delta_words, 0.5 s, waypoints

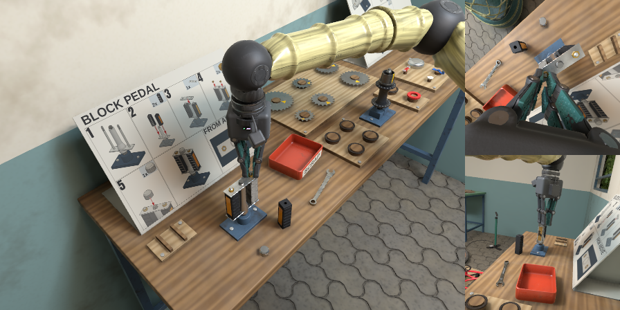R 9 519 554, 1 100 0, -99 1 14, 9. Camera 667, -4 66 75, 100 6 0

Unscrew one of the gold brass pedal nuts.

R left 15 up 1 near 5 ccw 50 close 4
